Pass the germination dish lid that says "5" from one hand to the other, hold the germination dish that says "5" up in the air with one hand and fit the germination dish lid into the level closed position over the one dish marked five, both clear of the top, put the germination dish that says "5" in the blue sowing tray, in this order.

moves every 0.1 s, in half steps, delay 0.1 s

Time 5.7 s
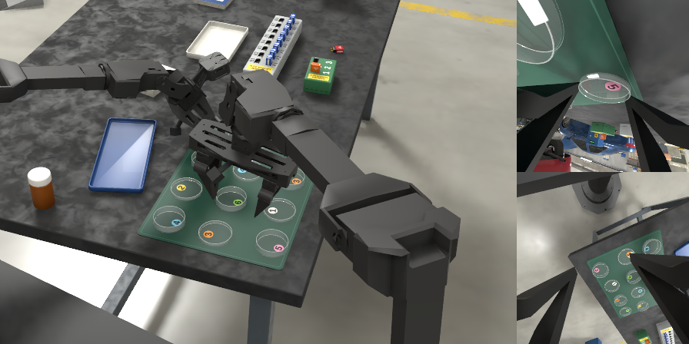C540 R502675446496600508407493536066 L489712541552579532450498586057

R494468553541472516500 L512370434478496479500
R491466553542470517500 L510384426470496475500
R490466552542470517500 L507394420463494473500
R490466552542472517500 L506398418460494473500
R491466553541472519500 L503396418459494471500
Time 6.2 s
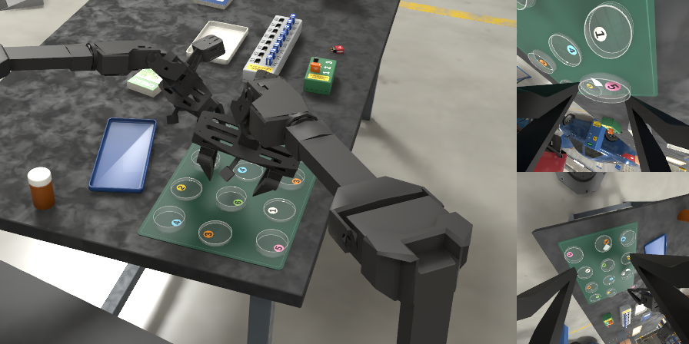C540 R500674456482594529403478511066 L490699527560579517448522582057

R491466553541472519500 L504396415459494471500
R491464553541472519500 L502396416459494471500
R491464553541472519500 L502398416459494471500
R491466553539472517500 L504398415459494471500
R491468553539474517500 L504400415458494470500
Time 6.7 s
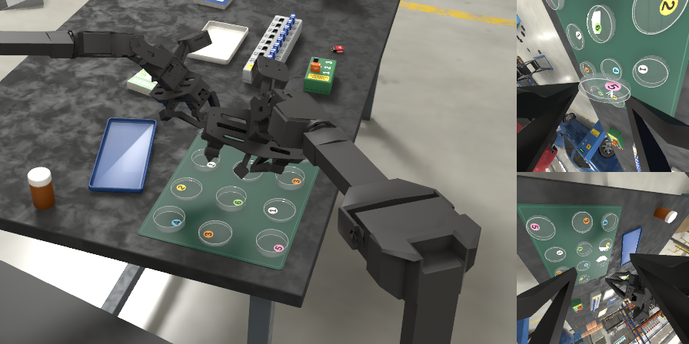C540 R498672466466583544406470485066 L489690513569573498448550569057

R491476553537474517500 L505398414458492470500
R490484554535474518500 L505398414458492470500
R491486553533474519500 L504400415459492471500
R493484555533474519500 L501404422463494473500
R494480553533476519500 L500414436470494475500
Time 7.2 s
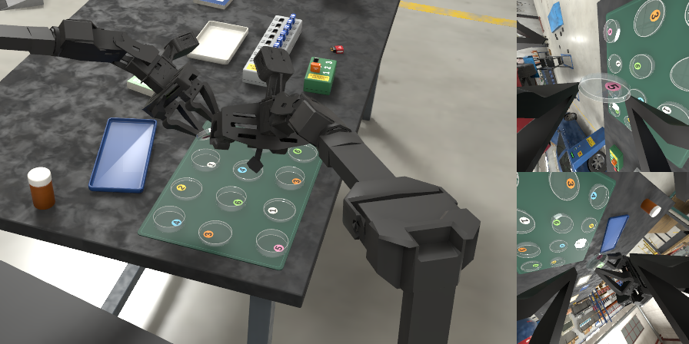C540 R496670476448567553416469456066 L490680496579559482454576547057

R493474552532478518500 L500424452478496479500
R494472543528482516500 L500436472487496484500
R493472533521488514500
hold
R496476514509498508500
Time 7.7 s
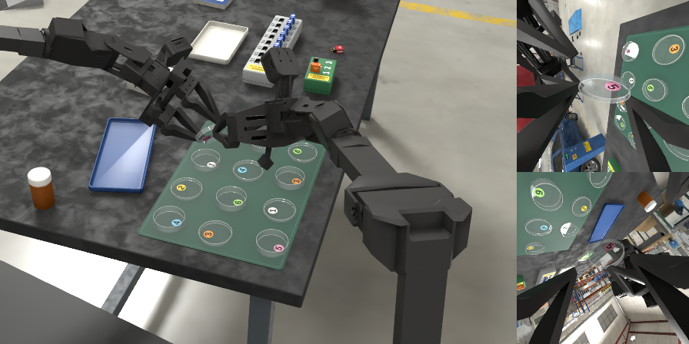C540 R495670483435553555426472439066 L490675489583551476458584535057

hold
hold
R497482505503498500500
R492486506502498499500
R483492508499496496500
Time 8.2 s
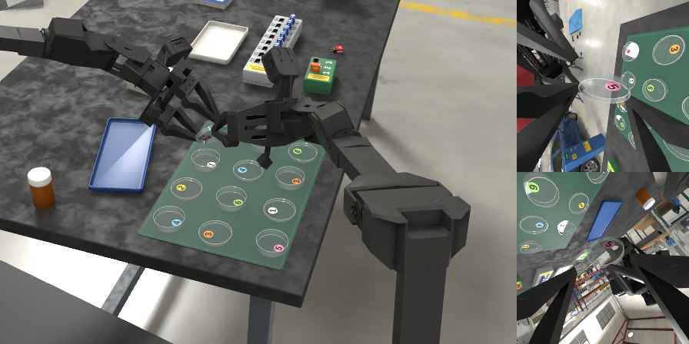C540 R494670484434552554427471438066 L490675489583551476458584535057

R473498511498496494500
R466502512499496493500
R464504513501496494500
R468500518
R476496522
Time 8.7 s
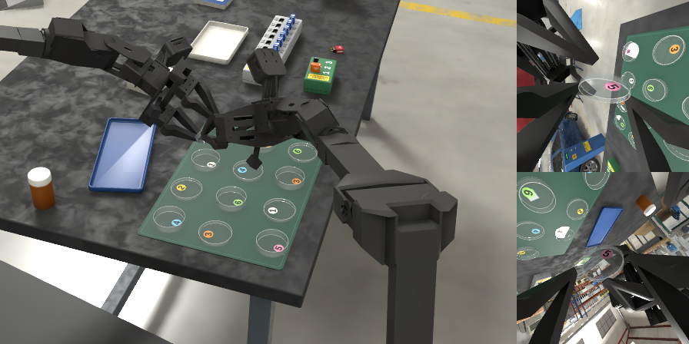C540 R489674485435556551427471438066 L490675489583551476458584535057

R483490521
R489486519507502499460
R493484513506502501460
R495480509506500501460
R492480506506500501490 L499454496501500492500
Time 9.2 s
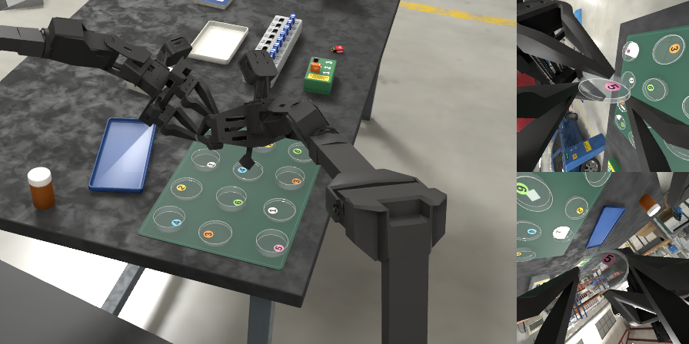C540 R488676488436557551426473438057 L490675489583551476458584535057

R492480506506500501490
R494480505504500502490
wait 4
L501454494501500492510
hold
hold
hold
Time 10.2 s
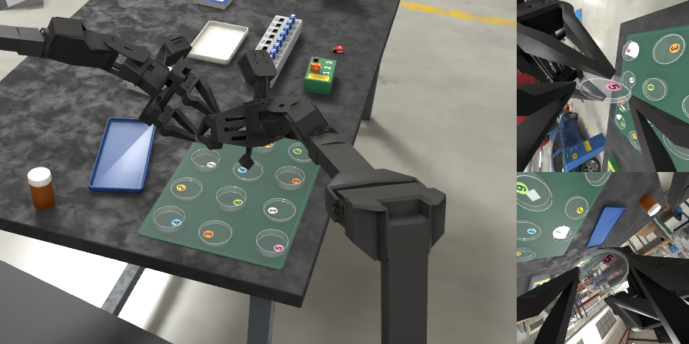C540 R488676488436557551426472438057 L490675489583551476459584535066

L498452494
L493450495
R498474501 L486446498
R503470495 L476442502
R518460493501504507500 L468438508
R538446493490510516500 L462436513
R558426502477522529500 L465440510505500493500
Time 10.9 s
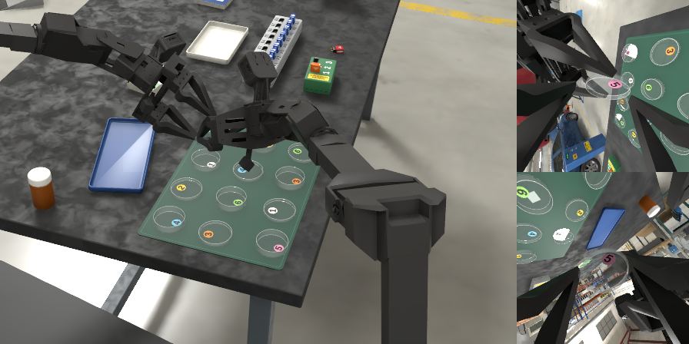C540 R489677487435557550426468440057 L486672490583550476459584535066

R571412515463532540500 L474450503511504494500
R575406530455540549500 L496470488522512498500
R576406537450542553500 L522494472534520501500
R574418541447542555500 L546514458547528504500
R574432541443542556500 L566536447555534507500
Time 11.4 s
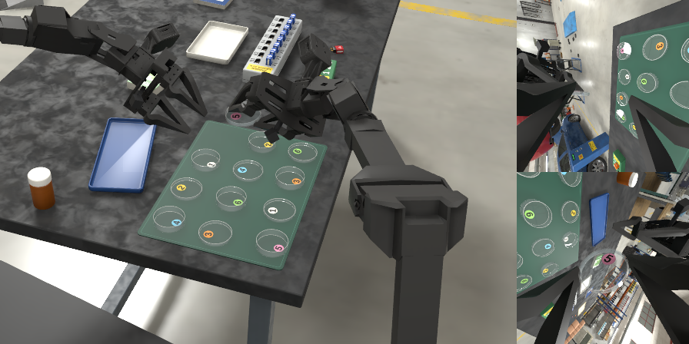C540 R503665491430553548432429480057 L485672488580556477460577549066

R574436541443542556500 L573552444557536511500
R572434539443542556500 L574556448559534509500
R566438537441542555500 L574556451559534509500
R555442530440540553500 L576556452559534509500
R542450523438538550500 L579552452559534509500
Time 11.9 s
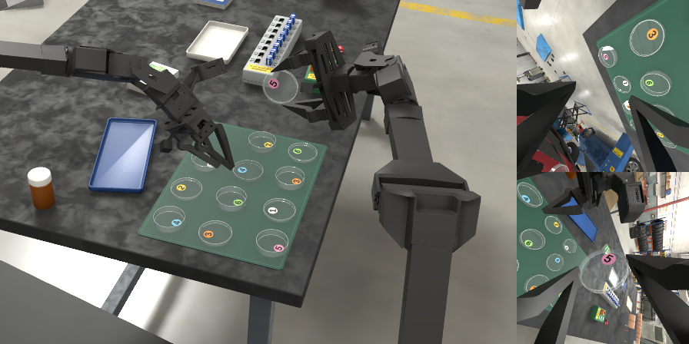C540 R517657499426547548468413537057 L498688477568571484470548583066

R531456516436536548500 L578550453559534509500
R522462511434536548500 L576548454557534511500
R519464508432536547500 L576544457556534509500
R518466506432536547500 L565536463549530507500
R518466506432534547500 L552522472539522504500
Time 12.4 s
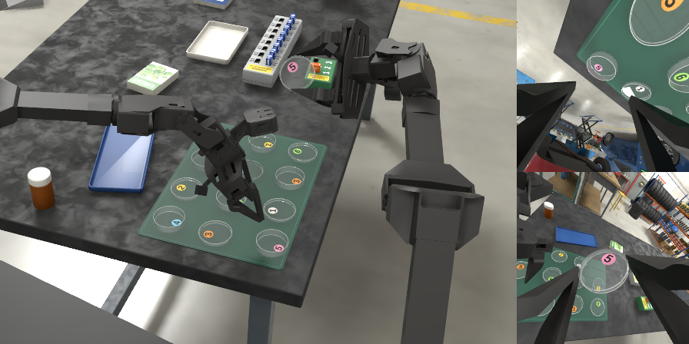C540 R522654502423545545508437577057 L511701469559581496487514598066

R518468506434534545500 L536506484527514502500
R518466506435534544500
R517464505444530539500 L512480503507504497500
R512468503458524531500
R508468501475514520500
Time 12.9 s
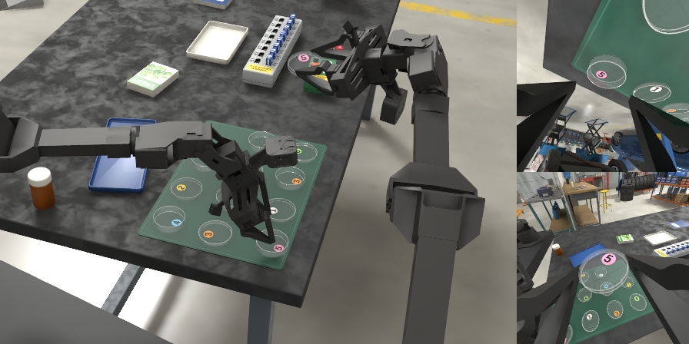C540 R525652503420543543544493589057 L516706465555583503495499600066

hold
hold
hold
hold
R500486497 L505474503504498492500
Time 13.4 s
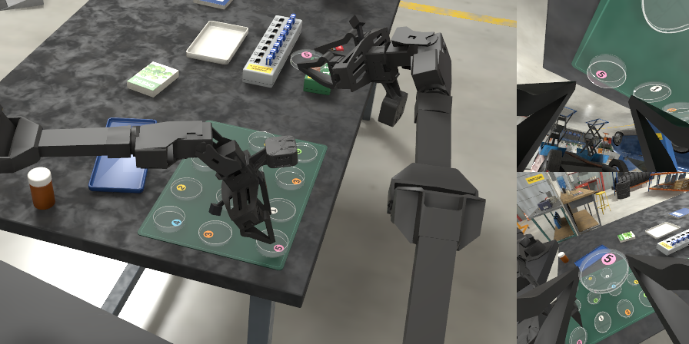C540 R526650504420542543547499588057 L516706466555583503496499600066

L503474503504498489500
L501474502504496486500
L503454500503496482500
L506448498
L506458498
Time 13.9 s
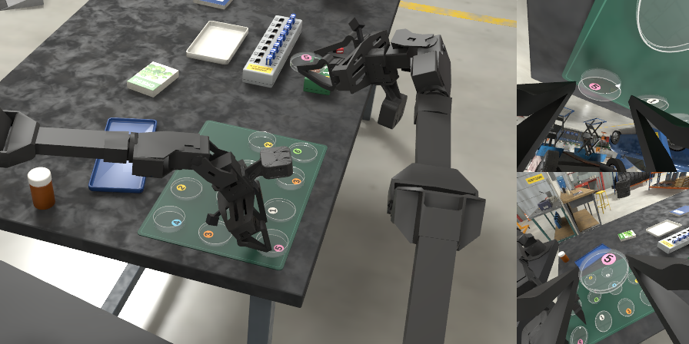C540 R526650504420542543547499588057 L514712466557582506493498600066

L507466499501500489500
L508468501501500492500
L511468501
L510476502
L510480502
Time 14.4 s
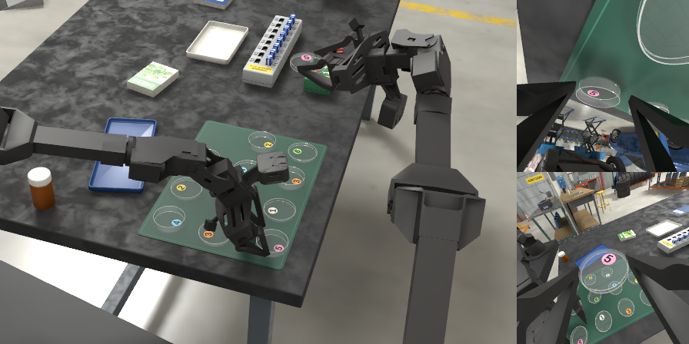C540 R526650504420542543547499588057 L514714466558582506493498600066

L508484504501500494500
hold
hold
L508480504
L511478504501500494500
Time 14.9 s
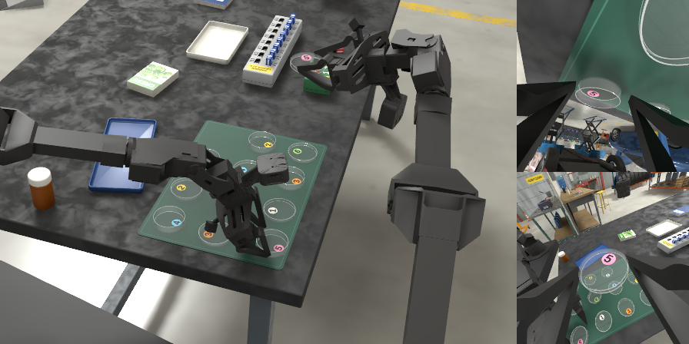C540 R526650504420542543547499588057 L514715466558581506493498600066

L512476506
L514474504501500492497
L512472506
L512472506501500492497
L509474505501500494500
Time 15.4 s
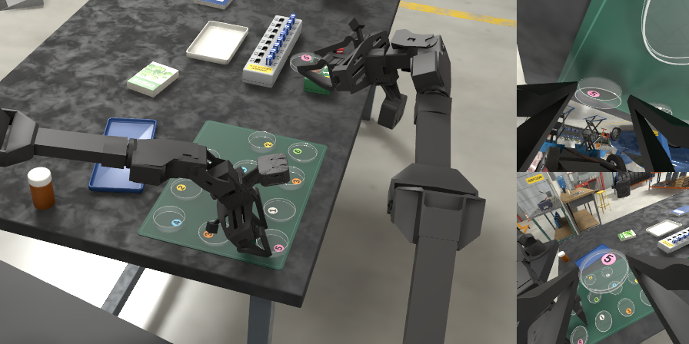C540 R526650504420542543547499588057 L515715467559581506493497600060

L509474505501500494497
hold
L509474505501500494497
hold
L508474504501498494497
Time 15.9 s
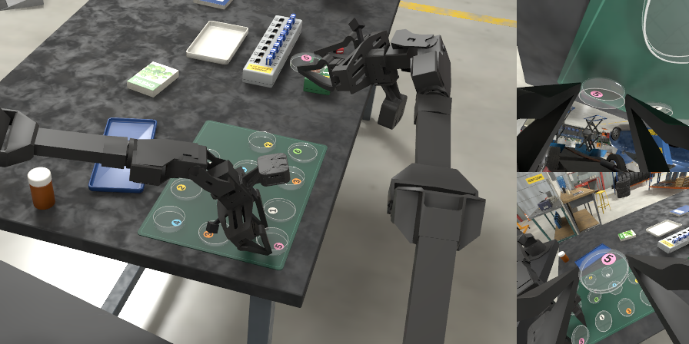C540 R526650504420542543547499588057 L515715467559581506493497600054

hold
hold
L505464503501500494500
L501450504
L493426508
L483400511499502493500
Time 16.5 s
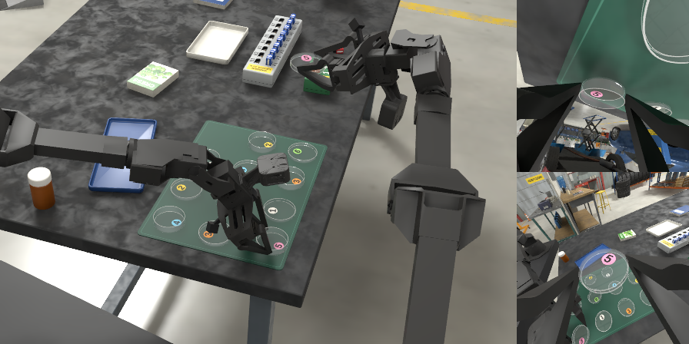C540 R526651504420542543547499588057 L515715467558581506493497600053

L473382521498506488500
L461376531497512484500
L444396542495522481500
L426422552492530478500
L414442559491534476500
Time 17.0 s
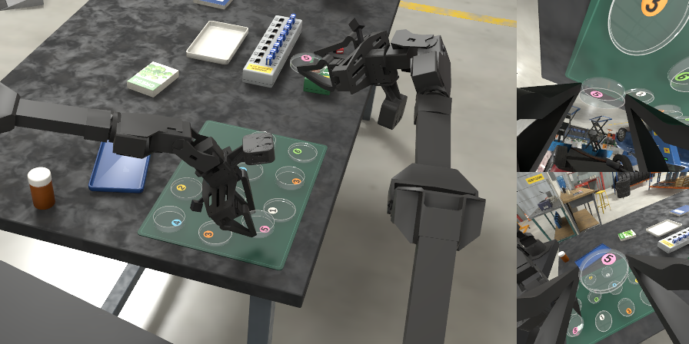C540 R526651504420542543547499588057 L506705470560580499504498600053

L408452564489534473500
L405458561487532474500
L404460556487534474500
L404464553486534476500
L403466552486536476500
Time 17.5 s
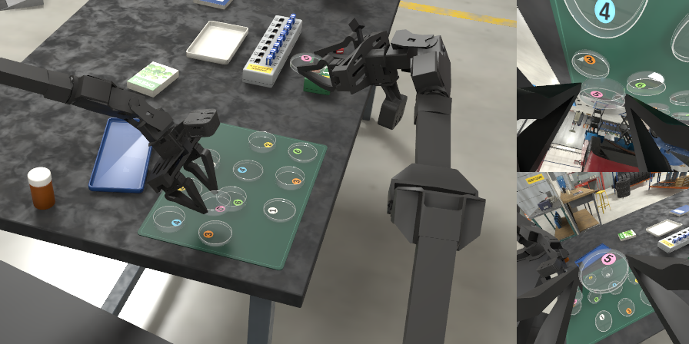C540 R526651504420542543547499588057 L485705482565572476534501594053

L403468552487536477500
L403470552490538478500
L409474547491536479500
L419480539492534481500
L438488529495526484500
